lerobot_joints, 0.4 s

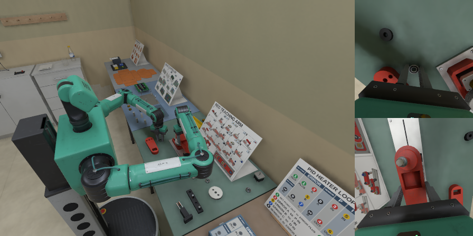R joints 88 14 -87 93 87 -95 -11, 557 24 913, 0 -4 -100, -100 1 0, 58. L joints 71 52 -84 124 75 -89 117, 457 209 814, 0 0 -100, 71 -71 0, 27. Torso joints 560. Base. Camera 183 -775 1713, 32 75 -58, 91 -42 -4
{"right_j1.pos": 87.9, "right_j2.pos": 14.1, "right_j3.pos": -86.8, "right_j4.pos": 93.2, "right_j5.pos": 87.4, "right_j6.pos": -94.9, "right_j7.pos": -10.6, "right_grip.pos": 53, "left_j1.pos": 71.1, "left_j2.pos": 52.1, "left_j3.pos": -84.2, "left_j4.pos": 124.2, "left_j5.pos": 75.1, "left_j6.pos": -88.8, "left_j7.pos": 116.6, "left_grip.pos": 25, "t1.pos": 559.9, "forward.pos": 0.0, "left.pos": 0.0, "turn_left.pos": 0.0}

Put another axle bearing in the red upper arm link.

{"right_j1.pos": 87.4, "right_j2.pos": 14.0, "right_j3.pos": -87.1, "right_j4.pos": 93.2, "right_j5.pos": 86.9, "right_j6.pos": -94.6, "right_j7.pos": -10.6, "right_grip.pos": 43, "left_j1.pos": 71.0, "left_j2.pos": 52.1, "left_j3.pos": -84.2, "left_j4.pos": 124.2, "left_j5.pos": 75.1, "left_j6.pos": -88.8, "left_j7.pos": 116.6, "left_grip.pos": 0, "t1.pos": 559.8, "forward.pos": 0.0, "left.pos": 0.1, "turn_left.pos": 0.0}
